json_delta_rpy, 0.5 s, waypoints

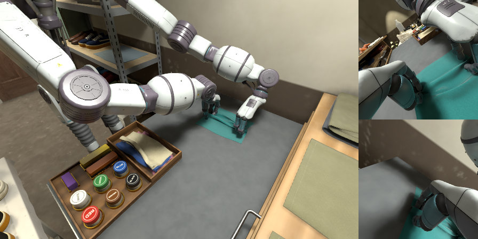R 564 305 21, -1 -1 -100, 19 98 -1, 21, tips 21 37 153, 30 79 154, 6 78 154. L 744 280 21, 1 -1 -100, 18 98 -1, 7, tips 22 -47 151, 30 -74 153, 6 -75 153. Base. Camera 804 -412 606, -39 66 -64, 87 50 -2

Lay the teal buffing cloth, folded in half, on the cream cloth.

{"right": {"position": {"x": -5.2, "y": -29.4, "z": 18.8}, "rotation": {"roll": 0.1, "pitch": 0.0, "yaw": 0.0}, "thumb": {"thumb_x": -0.1, "thumb_y": 0.4, "thumb_z": -0.4}, "index": {"index_x": 0.4, "index_y": 0.4, "index_z": 0.5}, "middle": {"middle_x": 0.0, "middle_y": -0.1, "middle_z": 0.0}}, "left": {"position": {"x": -5.0, "y": -25.7, "z": 19.0}, "rotation": {"roll": -0.7, "pitch": -0.1, "yaw": 0.0}, "grip": 0.17, "thumb": {"thumb_x": -1.0, "thumb_y": 9.0, "thumb_z": 3.0}, "index": {"index_x": 0.0, "index_y": -4.0, "index_z": 2.0}, "middle": {"middle_x": 0.0, "middle_y": -4.0, "middle_z": 1.0}}}
